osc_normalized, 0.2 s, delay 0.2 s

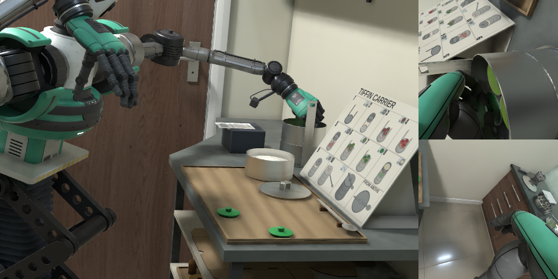R 323 -338 311, -1 1 -100, 98 -18 -1, 96, tips 15 -12 123, 21 106 124, 4 106 125, -13 107 122, -28 104 102. L 590 611 101, 58 41 -71, -53 84 6, 3, tips 17 -34 106, 19 -58 105, 6 -45 64, -10 -42 57, -22 -41 51. Base. Camera 838 -1459 535, -26 94 -23, 95 29 8

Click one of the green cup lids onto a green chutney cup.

[0.000, 0.000, 0.000, 0.000, 0.000, 0.000, -1.00, 0.000, 0.000, 0.000, 0.000, 0.000, 0.000, 0.000, 0.000, 0.000, 0.000, 0.000, 0.000, 0.000, 0.000, 0.000, -0.014, -0.004, 0.066, 0.000, 0.000, 0.000, 1.00, 0.000, 0.000, 0.000, 0.000, 0.000, 0.000, 0.000, 0.000, 0.000, 0.000, 0.000, 0.000, -0.002, -0.006, 0.001, 0.000, 0.000, 0.000]
